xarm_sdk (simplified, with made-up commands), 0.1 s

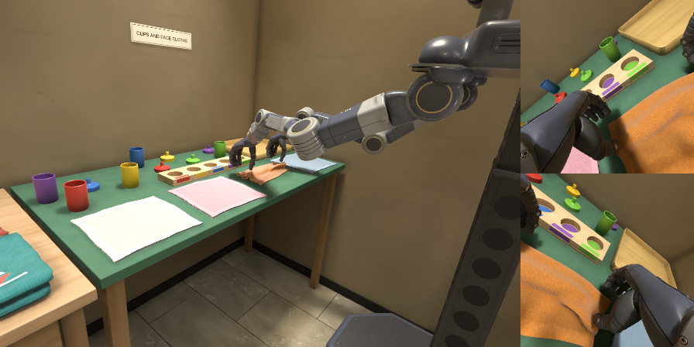R 712 -94 54, 1 4 -100, 100 0 1, 50, tips 15 14 125, 21 79 125, 4 80 125, -13 80 122, -27 82 109. L 720 109 54, 1 -5 -100, -100 0 -1, 50, tips 15 -15 124, 21 -79 125, 4 -80 125, -13 -80 122, -27 -82 109. Base. Camera -43 961 417, 59 -74 -33, -77 -64 7
right.set_servo_cartesian([712.2, -93.6, 54.0, 179.3, -2.4, 90.2])
right.set_gripper_position(446)
right.move_thumb(15.1, 14.0, 124.5)
right.move_index(21.2, 79.2, 125.0)
right.move_middle(4.0, 79.6, 125.2)
right.move_ring(-12.7, 79.6, 121.7)
right.move_little(-27.3, 81.7, 109.2)
left.set_servo_cartesian([719.5, 109.2, 53.5, -179.3, -2.6, -90.2])
left.set_gripper_position(442)
left.move_thumb(15.1, -14.5, 124.1)
left.move_index(21.4, -79.4, 125.1)
left.move_middle(4.0, -79.6, 124.9)
left.move_ring(-12.5, -80.1, 121.6)
left.move_little(-27.3, -81.7, 109.1)
base.move(0.0, 0.0, 0.0)

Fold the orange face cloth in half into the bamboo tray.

right.set_servo_cartesian([708.9, -94.1, 72.6, 179.3, -2.4, 90.2])
right.set_gripper_position(449)
right.move_index(21.3, 79.4, 125.3)
right.move_middle(4.0, 79.9, 125.0)
right.move_ring(-12.6, 79.6, 121.7)
right.move_little(-27.0, 81.6, 109.1)
left.set_servo_cartesian([713.1, 108.7, 69.2, -179.4, -2.6, -90.2])
left.set_gripper_position(439)
left.move_thumb(14.9, -14.7, 124.1)
left.move_index(21.4, -79.3, 124.9)
left.move_middle(4.1, -79.7, 124.9)
left.move_ring(-13.2, -79.9, 122.3)
left.move_little(-27.9, -82.1, 109.2)
